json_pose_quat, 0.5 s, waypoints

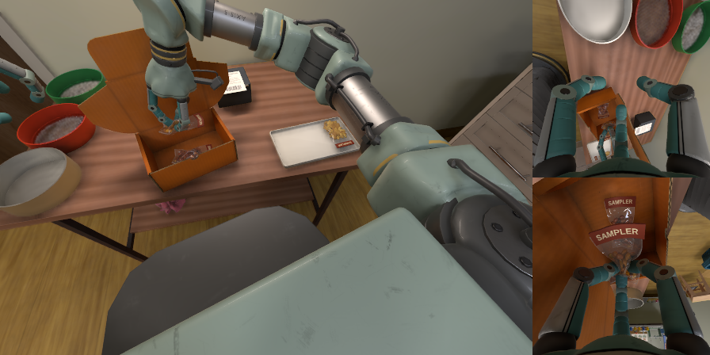R 540 -4 135, 6 26 -96, -71 69 14, 9, tips 0 -10 147, 13 9 145, -9 6 147. L 578 237 248, 35 -2 -94, 87 39 31, 51, tips 0 34 147, 29 -17 147, -29 -17 146. Base. Camera 90 -29 486, 49 -24 -83, -44 -90 0
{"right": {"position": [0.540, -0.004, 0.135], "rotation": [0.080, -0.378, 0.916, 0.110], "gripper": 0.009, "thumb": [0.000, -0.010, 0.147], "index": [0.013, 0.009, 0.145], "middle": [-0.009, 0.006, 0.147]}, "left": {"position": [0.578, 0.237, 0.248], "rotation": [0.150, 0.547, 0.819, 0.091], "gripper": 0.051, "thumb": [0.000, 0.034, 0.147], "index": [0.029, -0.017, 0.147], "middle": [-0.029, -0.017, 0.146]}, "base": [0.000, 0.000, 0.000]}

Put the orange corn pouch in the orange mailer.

{"right": {"position": [0.541, 0.001, 0.130], "rotation": [0.084, -0.386, 0.912, 0.111], "gripper": 0.000, "thumb": [0.000, -0.005, 0.144], "index": [0.008, 0.005, 0.143], "middle": [-0.003, 0.001, 0.143]}, "left": {"position": [0.578, 0.236, 0.248], "gripper": 0.052, "index": [0.030, -0.017, 0.147], "middle": [-0.030, -0.017, 0.147]}}
